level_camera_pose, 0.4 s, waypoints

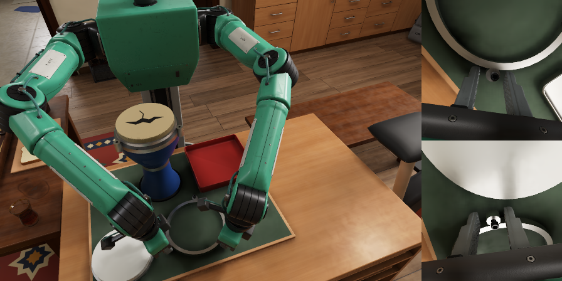R -153 724 383, 18 97 18, -55 -6 83, 32. L 18 725 396, -19 97 16, 44 -6 90, 31. Base. Camera 753, -3 68 74, 100 4 0
R462681346518597518445494583032 L505681349481597516544494590031 B500500500

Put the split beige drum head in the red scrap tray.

R461680346516597518439495579032 L505681349481597516545494589032
